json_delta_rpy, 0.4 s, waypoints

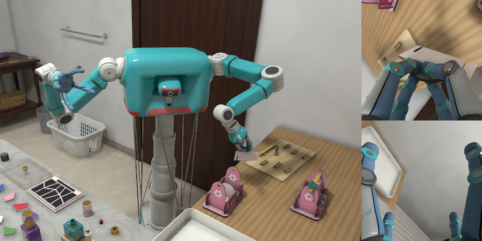R 359 -412 482, 83 56 -7, 55 -76 35, 126, tips 0 -73 123, 72 0 123, 0 72 123, -72 0 123. L 420 285 193, 10 58 -81, 60 -68 -42, 2, tips 0 7 121, 8 0 123, 0 -8 123, -8 0 122. Base. Camera 1455 -329 853, -87 25 -42, 26 97 4

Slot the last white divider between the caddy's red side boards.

{"right": {"position": {"x": -0.1, "y": 0.1, "z": 0.0}}, "left": {"position": {"x": 75.8, "y": -107.9, "z": 37.2}, "rotation": {"roll": 0.4, "pitch": -0.2, "yaw": -22.8}, "grip": 0.00, "thumb": {"thumb_x": 0.0, "thumb_y": -27.0, "thumb_z": -24.0}, "index": {"index_x": -39.9, "index_y": 0.0, "index_z": -42.9}, "middle": {"middle_x": 0.0, "middle_y": 40.7, "middle_z": -43.9}, "ring": {"ring_x": 38.0, "ring_y": 0.0, "ring_z": -42.0}}, "base": {"forward": 0.3, "left": 0.0, "turn_left": 0.0}}
